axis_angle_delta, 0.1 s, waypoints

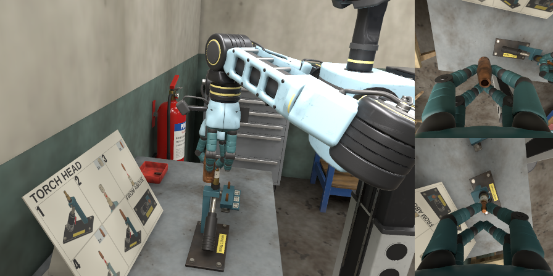R 402 44 233, 0 0 -100, -89 46 1, 3, tips 19 -9 129, 19 10 130, -19 4 128, -19 -6 128. L 401 237 325, 1 0 -100, 0 -100 0, 16, tips 18 17 130, 19 -15 130, -19 -5 130, -19 5 130. Base. Camera 435 858 602, -1 -94 -34, -100 -1 7

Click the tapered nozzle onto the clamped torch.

right position: 0.6 -0.6 0.0; rotation: -0.01 0.00 -1.00 26.1; gripper: 0.0; thumb: 0.0 2.3 -1.4; index: 0.0 -3.6 -2.6; middle: 0.0 -3.1 -2.4; ring: 0.0 3.1 -2.3
left position: 0.0 0.0 0.0; rotation: 0.21 0.97 -0.11 0.6; gripper: 0.2; thumb: 0.0 -2.8 -1.5; index: 0.0 4.3 -3.4; middle: 0.0 4.0 -3.7; ring: 0.0 -4.0 -3.7
base: 0.1 0.0 0.0
